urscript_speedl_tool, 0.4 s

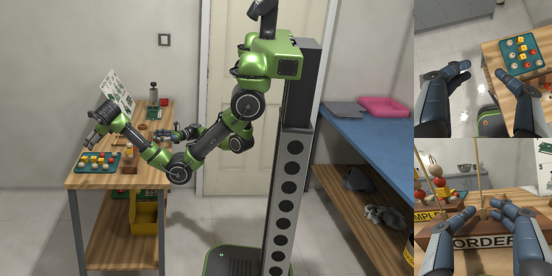R -251 841 1804, -100 0 -6, -6 0 100, 24, tips 0 -21 146, 12 20 147, -12 20 146. L -446 675 1352, -55 82 17, 31 0 95, 42, tips 0 30 145, 12 -29 147, -12 -29 147. Base. Camera 904, 2 42 91, 100 -4 0

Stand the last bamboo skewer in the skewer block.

speedl(in_tool([0.136, 0.001, -0.075, -0.01, -0.04, 0.00]), a=5) # right
rq_move(206) # right
set_thumb([0.000, 0.000, 0.000]) # right
set_index([0.000, 0.000, 0.000]) # right
set_middle([0.000, 0.000, 0.000]) # right
speedl(in_tool([0.000, 0.000, 0.000, 0.00, 0.00, 0.00]), a=5) # left
rq_move(170) # left
set_thumb([0.000, 0.000, 0.000]) # left
set_index([0.000, 0.000, 0.000]) # left
set_middle([0.000, 0.000, 0.000]) # left
set_base([0.000, 0.000, 0.000])
